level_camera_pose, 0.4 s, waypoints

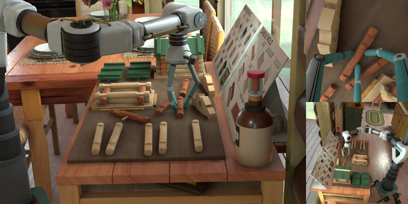R 61 591 1544, 0 100 0, -100 0 4, 32, tips 0 -15 201, 21 15 199, -22 15 200. Base. Camera 620, -2 35 94, 100 4 0
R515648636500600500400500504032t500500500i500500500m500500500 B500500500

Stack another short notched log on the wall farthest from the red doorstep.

R515646636500600500400500504017t500509497i498491499m502491500
